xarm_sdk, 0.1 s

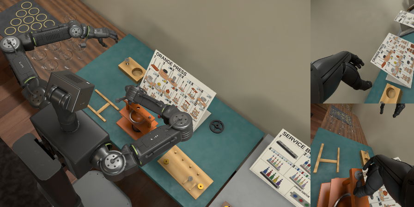R 454 84 225, -3 3 -100, 61 79 0, 22, tips 14 16 90, 14 63 92, 5 37 62, -8 34 54, -18 33 48. L 560 314 376, 35 -25 -90, -74 52 -43, 48, tips 12 -9 105, 17 -70 106, 3 -70 106, -11 -70 102, -23 -72 92. Base. Camera -141 -567 1622, 41 32 -85, 68 -73 5
right.set_servo_cartesian([454.2, 84.4, 225.4, 179.9, -2.4, 142.4])
right.set_gripper_position(227)
right.move_thumb(13.9, 15.5, 90.5)
right.move_index(13.8, 62.7, 91.7)
right.move_middle(5.2, 36.5, 62.3)
right.move_ring(-8.4, 34.0, 54.5)
right.move_little(-18.1, 33.2, 48.5)
left.set_servo_cartesian([560.0, 313.8, 376.2, -154.6, 0.0, -125.1])
left.set_gripper_position(507)
left.move_thumb(12.4, -9.1, 104.5)
left.move_index(17.5, -69.9, 105.7)
left.move_middle(3.2, -69.8, 105.6)
left.move_ring(-10.6, -69.6, 102.3)
left.move_little(-23.1, -72.0, 91.9)
base.move(0.0, 0.0, 0.0)

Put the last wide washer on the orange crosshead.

right.set_servo_cartesian([453.6, 83.5, 225.0, 179.9, -2.4, 142.4])
right.set_gripper_position(225)
right.move_thumb(13.8, 15.6, 90.4)
right.move_index(14.3, 62.7, 91.5)
right.move_middle(5.2, 36.6, 62.5)
right.move_ring(-8.4, 33.9, 55.7)
right.move_little(-18.1, 33.3, 49.6)
left.set_servo_cartesian([560.1, 314.0, 376.3, -154.7, 0.1, -125.1])
left.move_thumb(12.5, -9.3, 104.6)
left.move_index(17.5, -70.4, 105.7)
left.move_middle(3.2, -70.6, 105.6)
left.move_ring(-10.6, -70.4, 102.3)
left.move_little(-23.1, -72.0, 91.6)
base.move(0.0, 0.1, 0.0)
